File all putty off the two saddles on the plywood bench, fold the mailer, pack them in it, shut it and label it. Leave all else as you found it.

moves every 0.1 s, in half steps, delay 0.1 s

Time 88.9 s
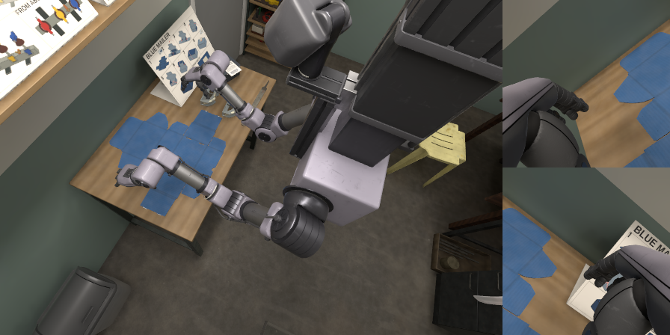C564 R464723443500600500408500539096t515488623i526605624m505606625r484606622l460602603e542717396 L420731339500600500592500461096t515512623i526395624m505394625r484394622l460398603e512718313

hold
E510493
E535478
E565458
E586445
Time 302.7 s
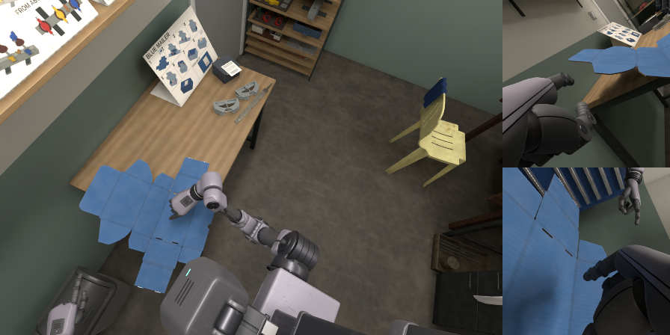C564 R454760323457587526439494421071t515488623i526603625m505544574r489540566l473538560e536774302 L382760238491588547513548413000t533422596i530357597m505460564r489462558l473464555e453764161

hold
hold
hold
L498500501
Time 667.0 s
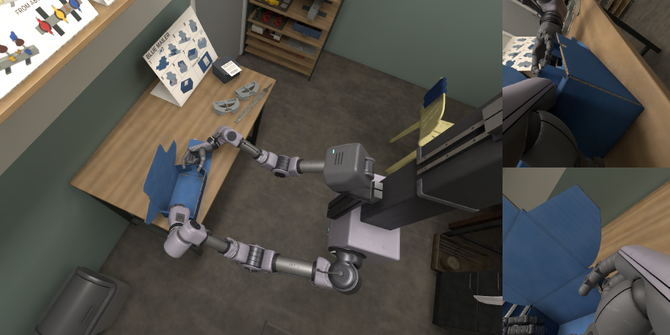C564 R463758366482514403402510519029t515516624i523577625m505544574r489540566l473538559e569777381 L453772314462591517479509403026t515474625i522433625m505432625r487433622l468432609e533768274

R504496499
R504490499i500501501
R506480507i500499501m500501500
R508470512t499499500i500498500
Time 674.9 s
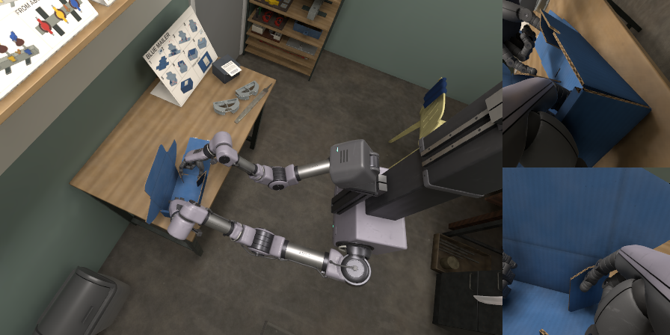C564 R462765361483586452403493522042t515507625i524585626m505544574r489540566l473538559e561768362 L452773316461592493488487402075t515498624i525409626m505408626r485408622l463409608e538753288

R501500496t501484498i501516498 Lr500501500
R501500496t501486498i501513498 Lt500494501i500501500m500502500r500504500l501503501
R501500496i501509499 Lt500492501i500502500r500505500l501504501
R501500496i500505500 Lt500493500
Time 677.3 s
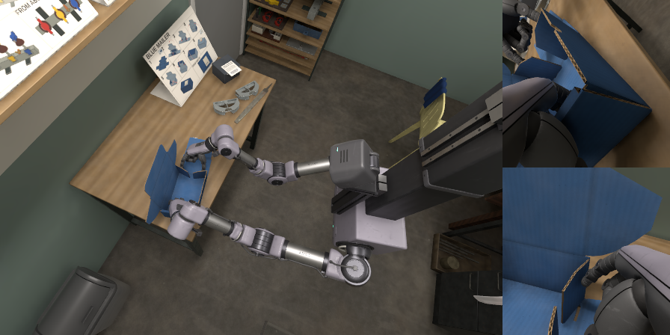C564 R463763370483586452403493522054t515500625i525593626m505544571r489541563l473538556e561769368 L452773316461592493488488402067t515494625i524409625m505413626r486417622l464416609e538753288

R509474541r500499504
R512470532m500500504
R518468521
R525464514
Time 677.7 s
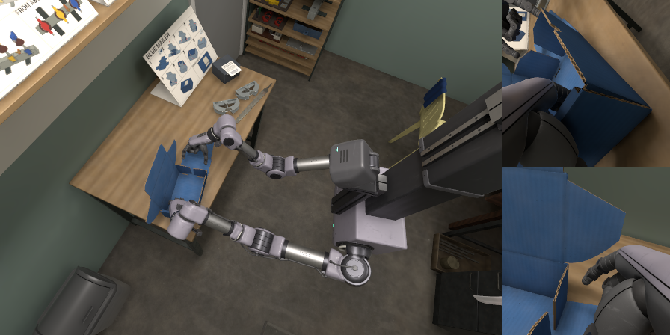C564 R466757378482586452403492522058t515496625i525596626m505544574r489540566l473538559e560767375 L452773316461592493488487402067t515494625i525409625m505413626r486417622l464416609e538753288

R528464511
R522472508
hold
hold
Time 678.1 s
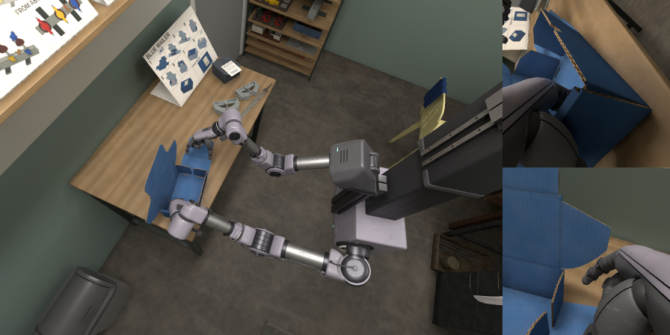C564 R470750380482586452403492522059t515496625i525596626m505544574r489540566l473538559e559766377 L452773316461592493488487402067t515494625i525409625m505413626r486417622l464416609e538753288

hold
Rt507504501i500504499m500500501
R502500500t534522499i502515496m500503520r500499508l500500502
Rt555551486i504532485m500531546r500509534l500500516
Rt549574467i504534480m500584541r496552552l495525541
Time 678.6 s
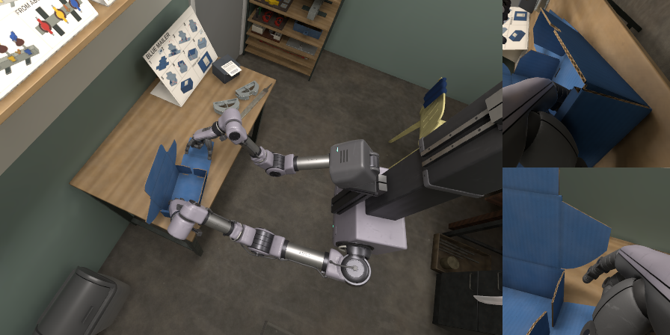C564 R470750380483586452403492522056t527502626i526602624m505543580r489539568l473538560e559766377 L452773316461592493488487402068t515494625i525409625m505413626r486417622l464416609e538753288

Rt513581454i503529478m500601507r492594529l486570534
Rt488559463m500572484r492592496l483582506
Rm500529483r496545486l489551490
Rt488509496i500501499m500508493r499511492
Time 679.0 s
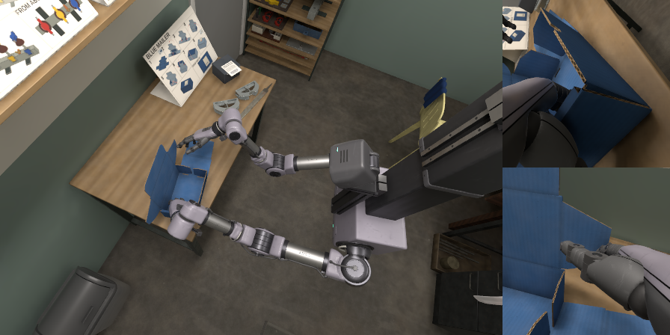C564 R470750380483586452403493522034t570592581i530640601m505643612r482626613l461600602e559766377 L452773316461592493488487402068t515494625i525409625m505413626r486417622l464416609e538753288

Rt495496507i499496505m500474515r501489507l500501499
Rt491489514i498483515m500418513r505443514l504480510
Rt483483516i497477518m500395473r508406485l513437504
Rt477485512i497476515m500425444r506419447l515424470
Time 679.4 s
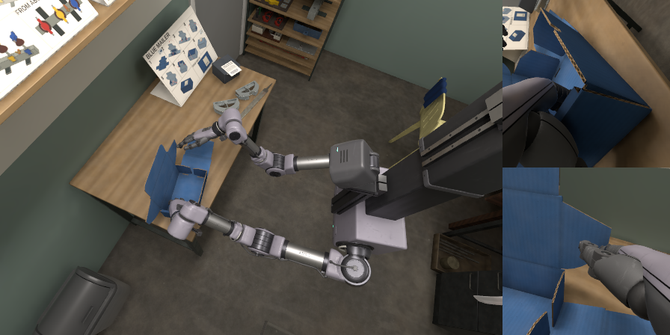C564 R470750380483586452403492522014t557596583i529635606m505614624r483617616l458611595e559766377 L452773316461592493488487402068t515494625i525409625m505413626r486417622l464416609e538753288

Rt483490505r502461442l510448452
Ri499492504
Rt497496500i500497501m500500493
Rt498497501m500501495r500501496l500500496
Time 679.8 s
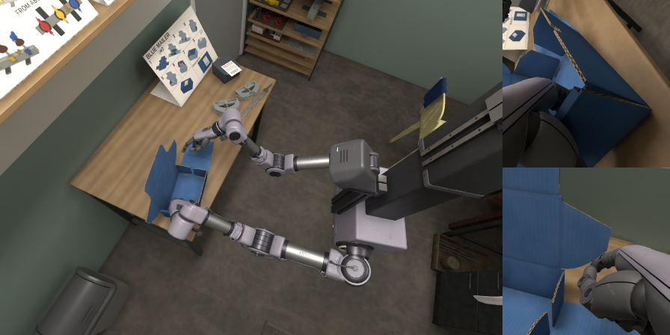C564 R470750380483586452403492522000t535581594i527612621m505539569r489537562l473536558e559766377 L452773316461592493488487402068t515494625i525409625m505413626r486417622l464416609e538753288

R505502503507494505500t499498501m500501496
R512506508516486511500r500500499
R517510513523480514500
R519510515525478514500
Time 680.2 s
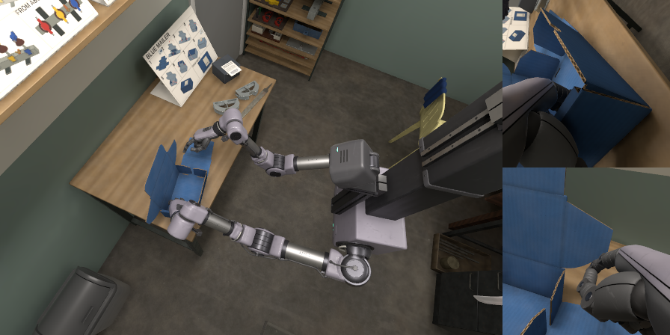C564 R471751381481588457402487516000t533579595i526610621m505540564r489538558l473536554e560767378 L452773316461592493488487402068t515494625i525409625m505413626r486417622l464416609e538753288

R519508515523478514500
R517510517523478516500
R517510517523478516500
R517510517523480516500
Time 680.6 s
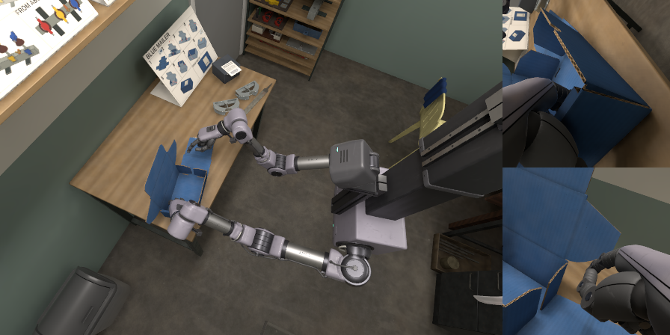C564 R475753385476593470403474496000t533579595i526610621m505540564r489537559l473536554e563771381 L452773316461592493488487402068t515494625i525409625m505413626r486417622l464416609e538753288

R518510519523480516500
R518512519523478516500
R518510519523478516500
R518512519523480516500
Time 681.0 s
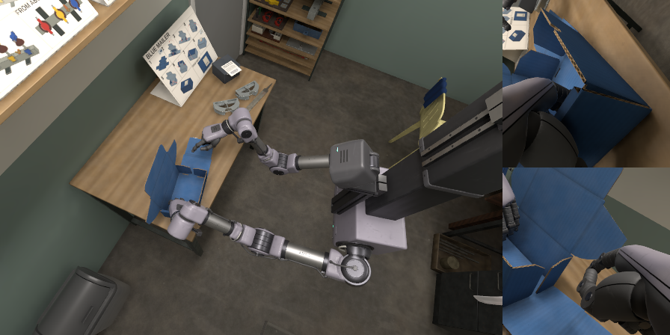C564 R478755390468593483410465475000t533579595i526610621m505540564r489537559l473536554e567776385 L452773316461592493488487402068t515494625i525409625m505413626r486417622l464416609e538753288

R518510519523480516500
R520512519525478516500
R518512519525478516500
R517512517523480514500
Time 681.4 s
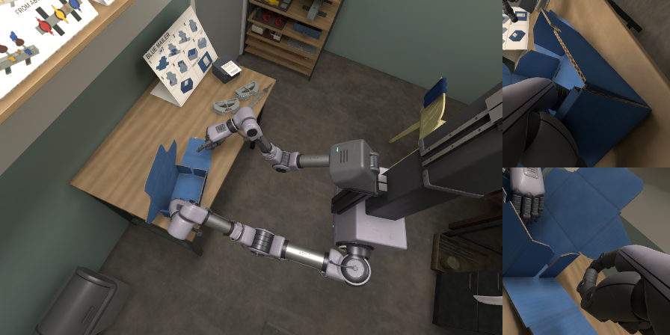C564 R481757394458591495420461454000t533579595i526610621m505540564r489537559l473536554e572780390 L452773316461592493488487402068t515494625i525409625m505413626r486417622l464416609e538753288

R520512519523480514500
R519510517523478516500
R517512517523478516500
R517512517523478514500
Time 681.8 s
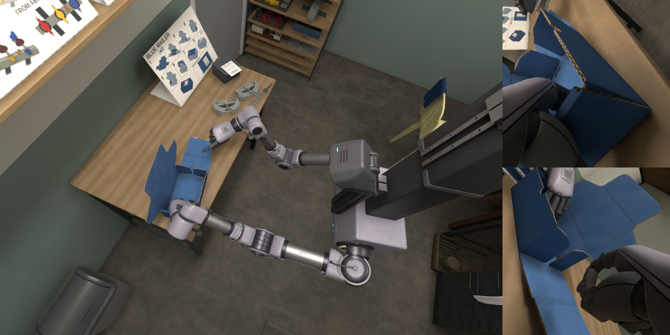C564 R485759399447585504434462435000t533579595i526610621m505540564r489537559l473536554e578784397 L452773316461592493488487402068t515494625i525409625m505413626r486417622l464416609e538753288

R519512517523478516500
R519512517523478516500
R519514517523478514500
R519512517525478516500
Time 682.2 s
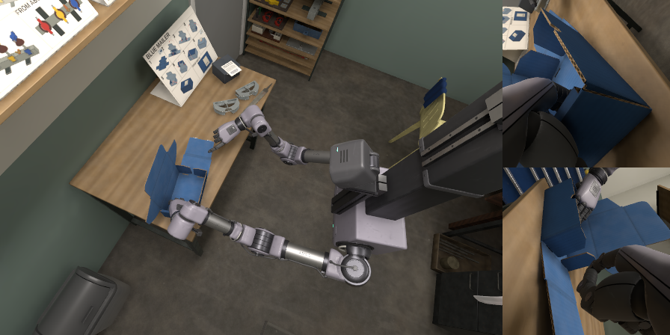C564 R488762403436577509451468419000t533579595i526610621m505540564r489537559l473536554e585786404 L452773316461592493488487402068t515494625i525409625m505413626r486417622l464416609e538753288

R517512517523478516500
R517514517523478514500
R517512517523478514500
R519512517523478516500
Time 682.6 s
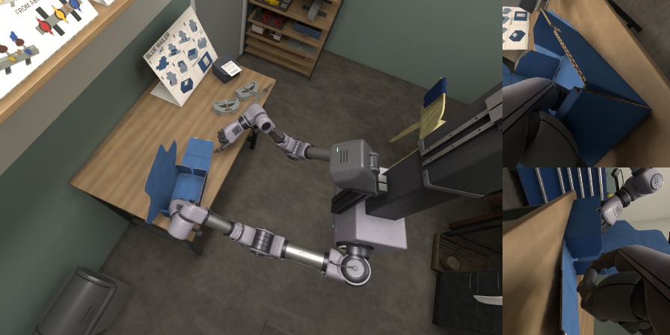C564 R491764406426567511468480407000t533579595i526610621m505540564r489537559l473536554e592787412 L452773316461592493488487402068t515494625i525409625m505413626r486417622l464416609e538753288

R520512519523478516500
R518514521525478516500
R516514523523480516500
R519514525523480516500
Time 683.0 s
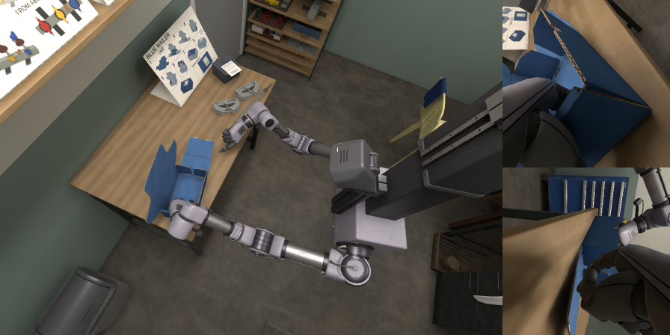C564 R495766410417555509486495401000t533579595i526610621m505540564r489537559l473536554e600786420 L452773316461592493488487402068t515494625i525409625m505413626r486417622l464416609e538753288

R506516521518484511500
R484524513
R468528504
R466528502500500500500
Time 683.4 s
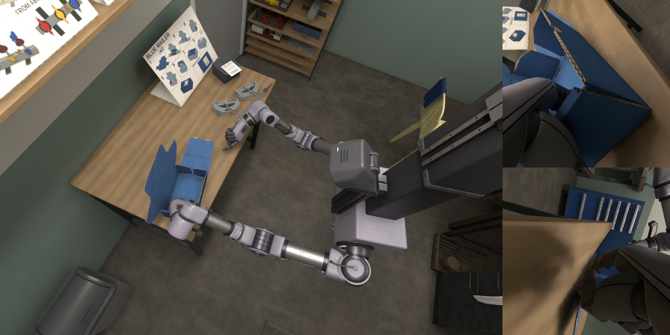C564 R495769415412547506497507400000t533579595i526610621m505540564r489537559l473536554e604784424 L452773317461592493488488402068t515494625i524409625m505413626r486417622l464416609e538753288

R468520506
R471510507
R471502507
R470500505
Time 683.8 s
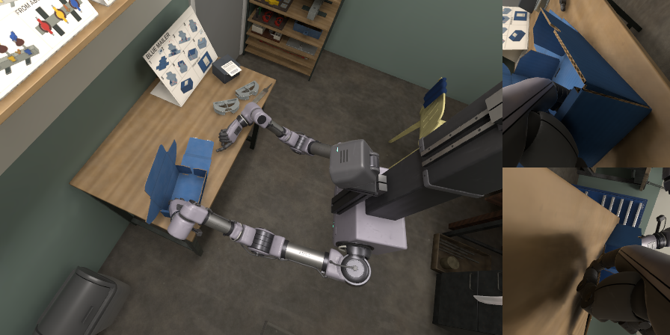C564 R487774416412547506497507400000t533579595i526610621m505540564r489537559l473536554e597785419 L452773316460592493488487402068t515494625i525409625m505413626r486417622l464416609e538753288

R470500505
R468500506
R478500504
hold
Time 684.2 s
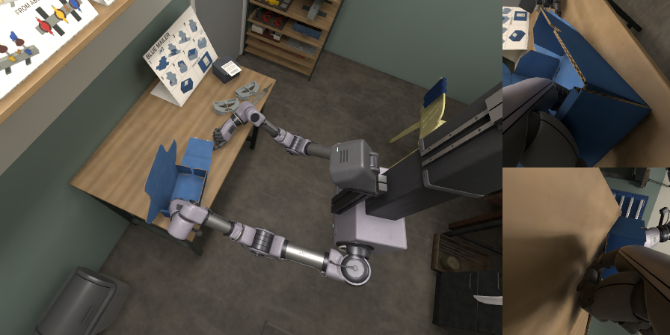C564 R480774417412547506497507400000t533579595i526610621m505540564r489537559l473536554e589783416 L452773316460592493488487402068t515494625i525409625m505413626r486417622l464416609e538753288

hold
hold
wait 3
R502500502
hold
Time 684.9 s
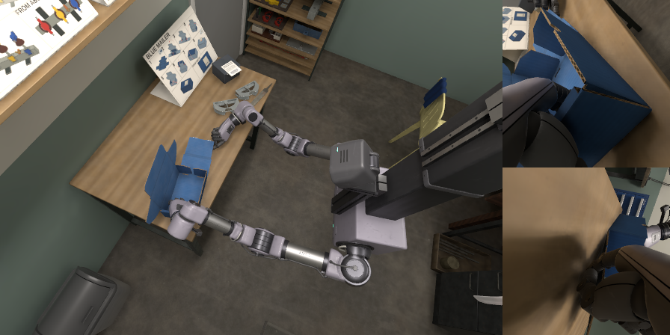C564 R479774417412547506497507400000t533579595i526610621m505540564r489537559l473536554e588782415 L452773316461592493488487402068t515494625i525409625m505413626r486417622l464416609e538753288

hold
R500498500
R498478498
R493454495
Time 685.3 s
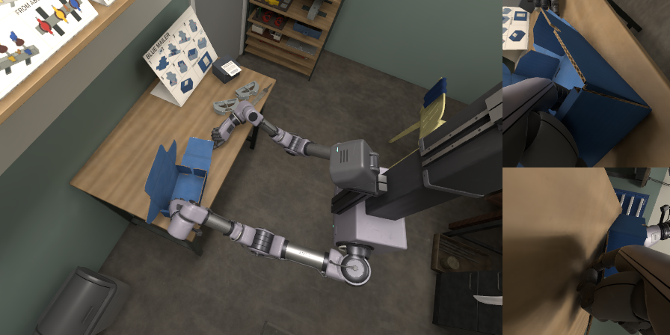C564 R479773417412547506497507400000t533579595i526610621m505540564r489537559l473536554e588782415 L452773316461592493488487402068t515494625i525409625m505413626r486417622l464416609e538753288

R494444489
R497446482
R496448478493496495500
R490452475486492488500
